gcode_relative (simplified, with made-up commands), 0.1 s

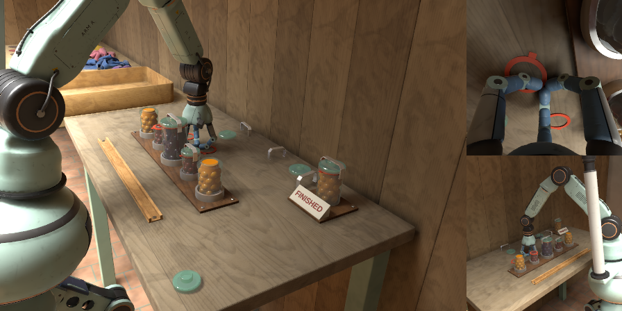R 423 186 1, 0 0 -100, -66 75 0, 6, tips 0 -12 132, 9 6 132, -9 6 132. Base. Camera -39 -840 491, 45 79 -42, 87 -49 2

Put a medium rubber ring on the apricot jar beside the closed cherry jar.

G91 G1 X0.2 Y0.0 Z15.0 A0.0 B0.0 C-0.7 S0.0
M100 (index) 1.2 0.7 1.5
M100 (middle) -1.1 0.1 0.8
